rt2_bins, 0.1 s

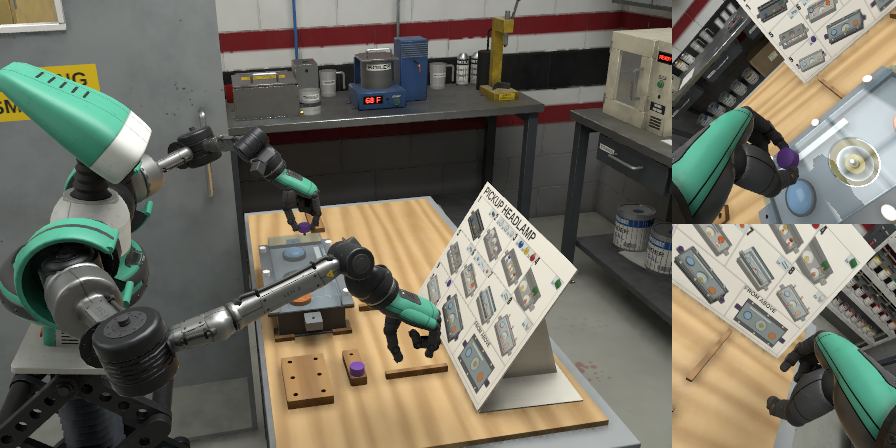R 609 -381 136, 1 1 -100, 100 0 1, 22, tips 15 21 124, 16 73 126, 6 44 74, -10 40 66, -22 39 59. L 486 115 169, 0 -1 -100, -99 12 -1, 12, tips 15 -29 124, 15 -66 125, 7 -45 62, -10 -42 56, -22 -42 51. Base. Camera 348 -1269 773, 14 91 -40, 99 -17 -3

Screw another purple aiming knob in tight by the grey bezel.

0 128 128 128 128 128 128 196 128 128 128 128 128 128 128 128 128 128 128 128 128 128 128 126 146 126 128 129 133 255 128 128 128 128 128 128 128 128 128 128 128 128 128 128 128 128 128 128
